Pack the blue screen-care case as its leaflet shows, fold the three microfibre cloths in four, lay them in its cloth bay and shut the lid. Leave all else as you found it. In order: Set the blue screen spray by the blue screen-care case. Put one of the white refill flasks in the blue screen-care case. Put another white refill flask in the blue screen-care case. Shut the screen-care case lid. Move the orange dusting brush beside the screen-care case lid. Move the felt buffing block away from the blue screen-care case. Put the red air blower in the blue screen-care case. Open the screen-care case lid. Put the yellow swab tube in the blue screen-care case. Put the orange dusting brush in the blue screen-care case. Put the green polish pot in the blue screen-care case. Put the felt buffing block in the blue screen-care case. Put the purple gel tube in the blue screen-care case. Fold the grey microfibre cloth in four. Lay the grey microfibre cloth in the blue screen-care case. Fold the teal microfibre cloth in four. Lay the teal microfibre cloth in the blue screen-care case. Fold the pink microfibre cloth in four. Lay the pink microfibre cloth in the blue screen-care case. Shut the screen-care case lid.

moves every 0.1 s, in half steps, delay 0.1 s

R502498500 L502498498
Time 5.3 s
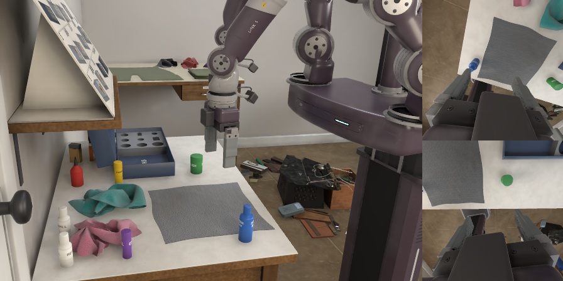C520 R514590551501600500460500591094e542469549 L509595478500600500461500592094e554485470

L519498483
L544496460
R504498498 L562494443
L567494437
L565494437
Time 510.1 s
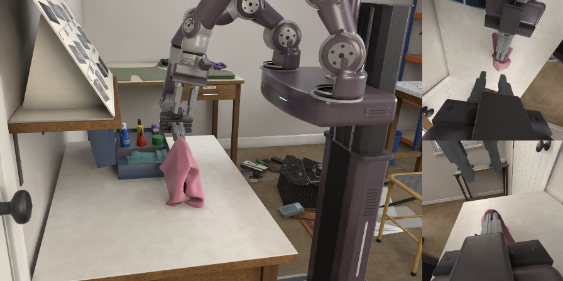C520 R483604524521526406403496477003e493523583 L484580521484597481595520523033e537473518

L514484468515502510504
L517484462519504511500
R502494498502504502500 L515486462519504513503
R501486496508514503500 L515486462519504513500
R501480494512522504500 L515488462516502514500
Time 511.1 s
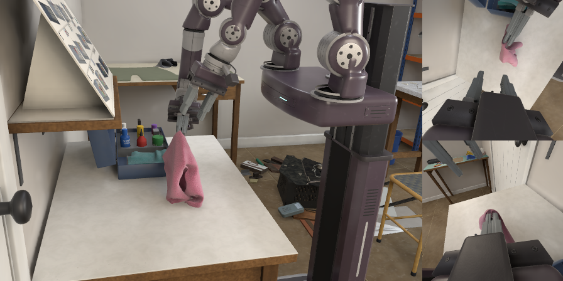C520 R483598522495540409400493503003e500508580 L491577502457590500585541532040e550464503

R501478496514526504500 L518504456499486524500
R503478496514526504500 L520506456497486524500
R503476496514528504500 L520504458497486524500
R503476496514528504500 L520504458497486524500
R502476498514526504500 L519504460495486524503e498522486
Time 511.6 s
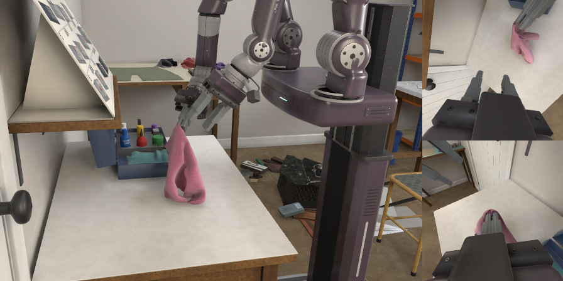C520 R483592521472551418404488526003e511496575 L496578491439579492570559541044e552466499

R502476498514526504500 L519504460495484524500
R502476498514528504500 L519504460495484524500
R502476498514528504500 L520504458493486523500
R502476500514528504500 L520506458493486521503
R502476500514528504500 L517504460491484523500
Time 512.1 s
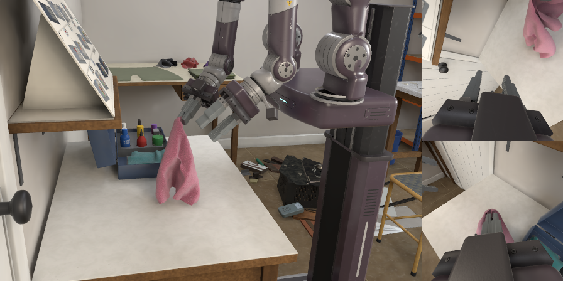C520 R484586521452559435413481546003e525486570 L501580480425564480550573546050e549473493

R504476501510526499500 L516506468497488520500
R504480499502524488500 L514508486511498511500
R503482496493522479500 L512510502522506505500
R501482494487522476500 L511510508526510501500
R501482494487522476500 L509512507526512501500
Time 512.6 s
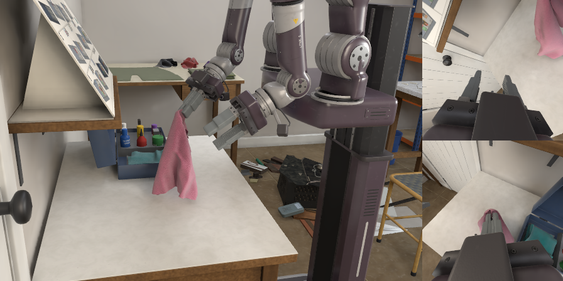C520 R484581520445566448424487564003e534479568 L504582475419556482540574554050e546481484

R503484496487522474500 L509512507526512501500
R503482496489522474500 L511510510528512502500
R503482496489522474500 L511510510528512500500
R503484494489524476500 L511510510528512500500
R501482494489524476500 L511508510528510502500
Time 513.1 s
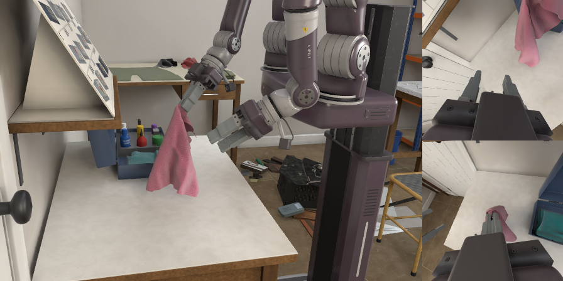C520 R485577519451573452441513580003e537474570 L506586477418557507546558567050e551484469

R503482494491524477500 L511508508526510501500
R503482496491524477500 L511508508526512501500
R503484496491524479500 L511508510526512501500
R503484496491526477500 L511508510528512502500
R503482494491526477500 L511508510528510502500
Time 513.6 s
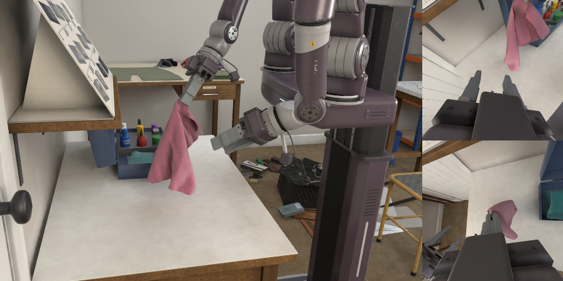C520 R485573517456578456462528588003e539471572 L509588479419553527552542574050e553489459

R503482494491526479500 L511508510526510501500
R503484496493526479500 L511508508526512501500
R503484496493526479500 L513508508528512502500
R503482496493528479500 L511506508528512502500
R503484496495528479500e500492500 L511506510526510501500
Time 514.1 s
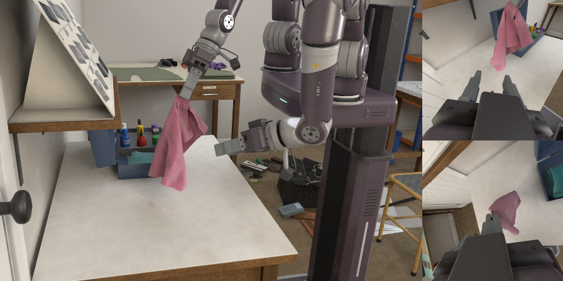C520 R485569515462583460491540591003e540469572 L512591480422542547560524577050e555497448

R503484496494528481500e502496500 L511506508526510501500
R503482496494528481500e502496500 L511506508526512501500
R503482496494530481500e500494498 L511504508526512501500
R504484497496530481500e498496498 L513506508526510501500
R503482496496528481500e498496498 L511504508524508501500
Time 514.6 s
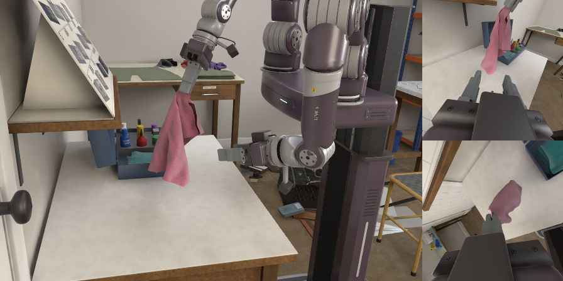C520 R486565514467588466523542588003e540468572 L514592481428528563567506574050e555507441

R503482496496528481500e496498497
R503482496496530481500e497498496 L501498504504502501500
R504484499496532483500e499498492
R504484499498530484500e497500494
R503482496498530484500
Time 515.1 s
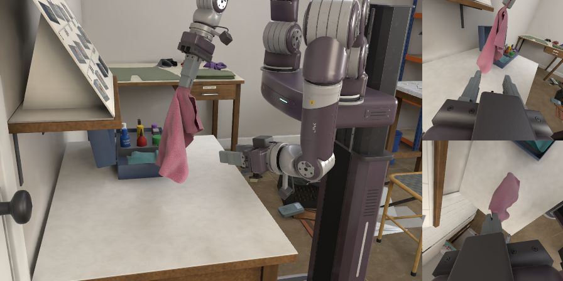C520 R486561512473592472552539576003e540467571 L515593482430522568569499572050e555512438

R503484496498526486500
R502490498499514492500
R502496502500504498500
hold
hold
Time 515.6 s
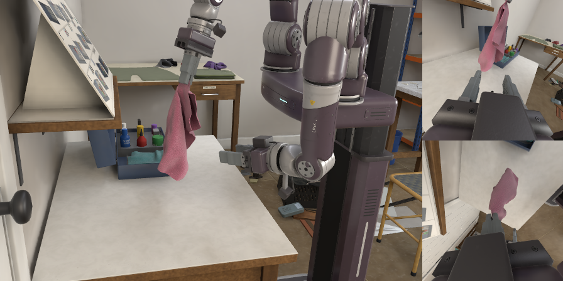C520 R486558511477594475566534567003e539467570 L515593482430522568569500572050e555512438

hold
hold
R501498506 L499498504
hold
hold
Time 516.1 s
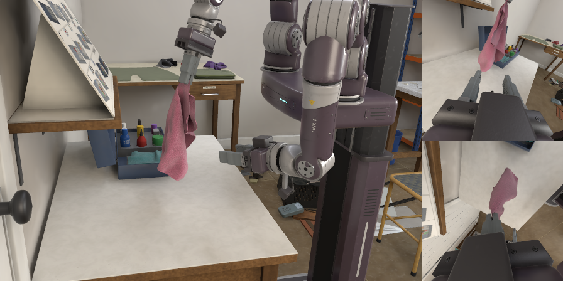C520 R486558512477594475565534568003e539467570 L515593482430522568569500572050e555512438

L501498504
hold
hold
hold
hold
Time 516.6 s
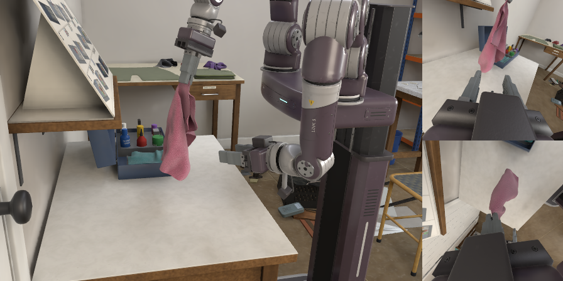C520 R486558512477594475565534568003e539467570 L515593482430522568569500572050e555512439

hold
hold
hold
hold
hold
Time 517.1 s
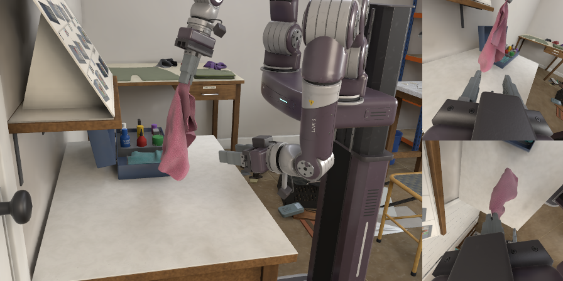C520 R486558512477594475565534568003e539467570 L515593482430522568569500572050e555512439

hold
hold
hold
hold
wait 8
L489486509493510495497
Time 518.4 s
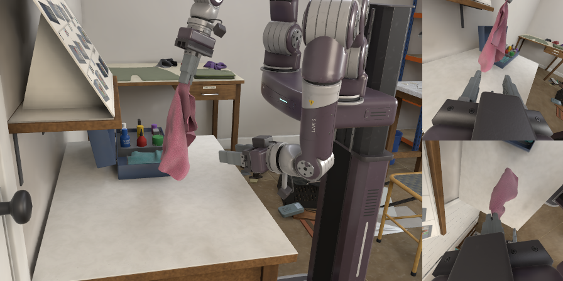C520 R486558512477594475565534568003e539467570 L515593482430522568569500572050e555512439

L478476513487520492500
R499500504 L472470516485524490497
L472470514485524490495
L474470515485524490500
L476470513485524490500
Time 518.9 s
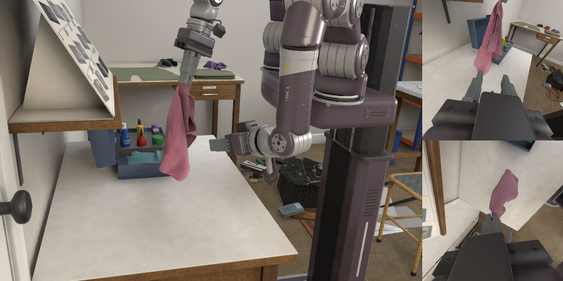C520 R486558512477594475565534568003e539467570 L509587485445535576581501558042e547500447

L474468513485524490500
L474470513485524488495
L474470513485524488500
L474470513485524490497
L476474515487524490500
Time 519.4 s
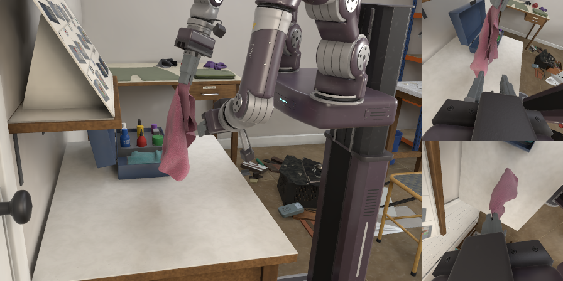C520 R486558512477594475565534568003e539467570 L501580488467551580592499539034e541488459

L478478515487524490500
L482490518491516495500
L487500522496508497500
L492510527
L494514527500500500497
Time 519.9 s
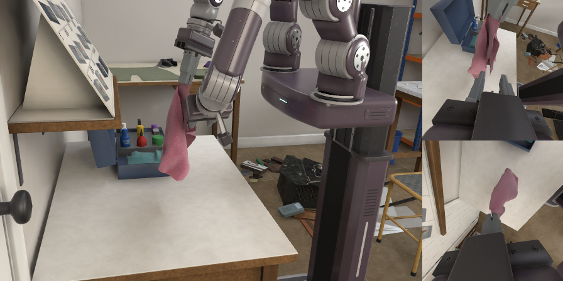C520 R486558512477594475565534568003e539467570 L496577493482558579597495525034e536484467

L496516528
L497516526
L497514524
L497510520
L500506512
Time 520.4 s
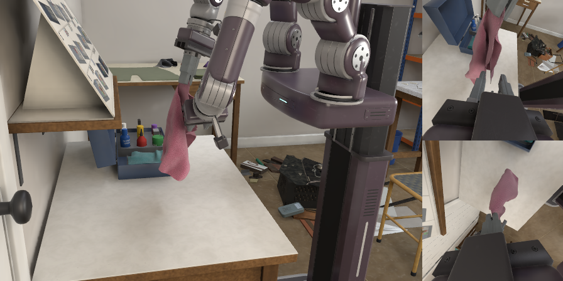C520 R486558512477594475565534568003e539467570 L495582499482558579597495525031e532487469

hold
L502498502
hold
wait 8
L502498502500500500469
hold
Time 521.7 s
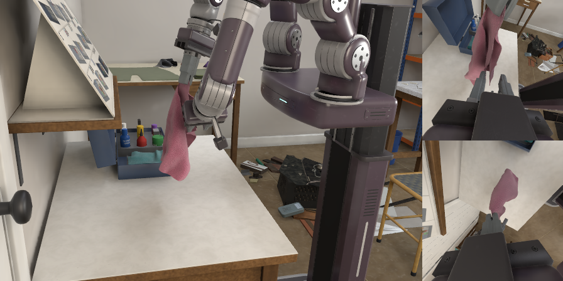C520 R486558512477594475565534568003e539467570 L495582500482558579597495525031e532487470

hold
hold
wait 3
R502498502500500500517
hold
hold
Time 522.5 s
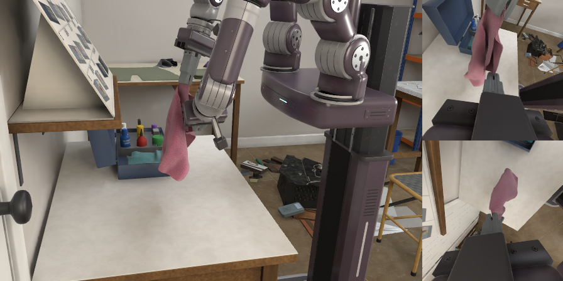C520 R486558512477594475565534568003e539467570 L495582500482558579597495525002e532487470

hold
R501496504500502500510
R501488508
R500486516500496502503
R499494526503484508500
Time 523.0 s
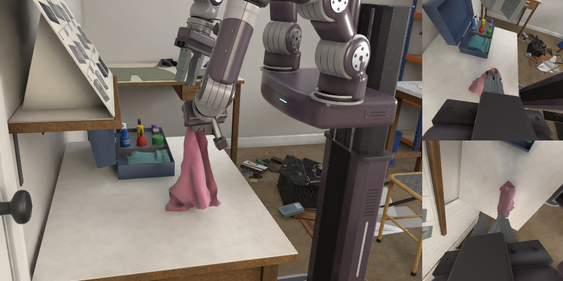C520 R486558512477594475566534567030e539467570 L495582500482558579597495525002e532487470

R498506534504474513500
R495510538506470515500
R495512538508470515504
R497512538508470515500
R497512538508472515500 L500498500497498504500
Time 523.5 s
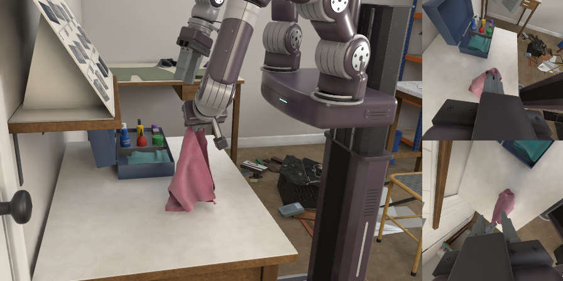C520 R485559520473592473546537581037e541465575 L495582500482558579597495525002e532487470

R497510538508472517500 L498492500489494511500
R495510538510472517505 L496486499480492515500
R497512538510472515500 L496484499476490517500
R497510538510472515500 L494484499475490519500
R495510536512472518500e501494508 L494484497475490519500
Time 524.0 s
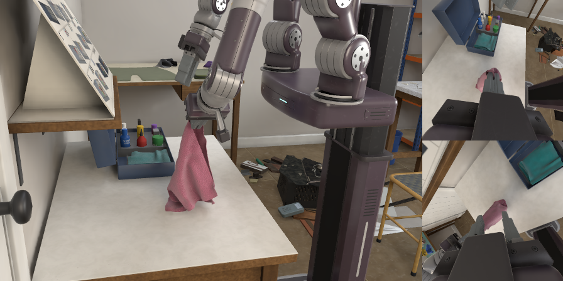C520 R483562529467590472517535592042e543465579 L494580499472565571595508530002e536481474

R495510538512472518504e499492506 L494484497475490519500
R497512538514472518500e499496508 L495484495475490519500
R497512538514472516500 L497484496475490519500
R495510538514472516500 L497482496476490517500
R495510540514474518504 L496482497478490517500
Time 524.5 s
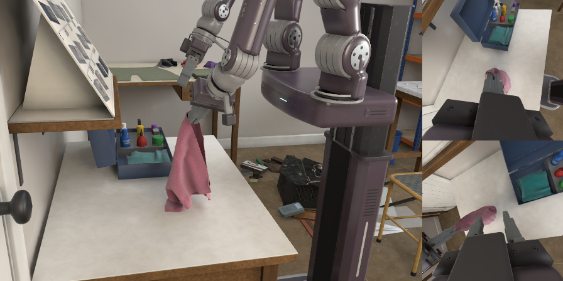C520 R482566538461588472488525596046e543464582 L492577498454572552589531534002e544472481

R495512538514474518500 L494482497477490519500
R495512536516474516500e494500503 L495482495475490519500
R496516528514474518500e486500498 L497480496475490519500
R497520520513476520500e481502493 L497480496475490519500
R498522516513476520500e479508491 L497480496475490519500e536496529
